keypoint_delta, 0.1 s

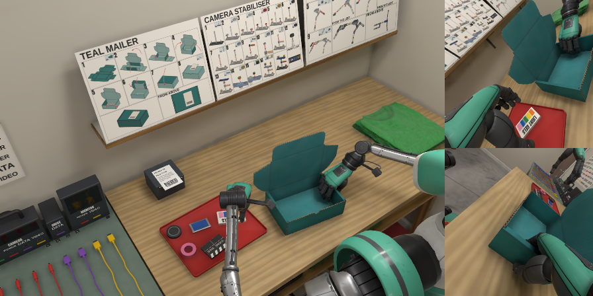R 394 1158 1025, 0 100 0, -91 0 -42, 6, tips 15 47 123, 21 67 125, 4 68 124, -13 67 121, -27 68 109. L 51 1018 862, 2 99 14, -19 14 -97, 74, tips 15 -2 124, 21 -91 126, 4 -91 125, -13 -92 122, -27 -93 108. Base. Camera 2019, -1 66 75, 100 2 0

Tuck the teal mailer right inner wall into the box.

R498501500494499498505499503t501507498i500495499m500500500r500498500l500501500 L497502500500500496502499505t500500500i500500500m500500500r500500500l500501500 B500500500
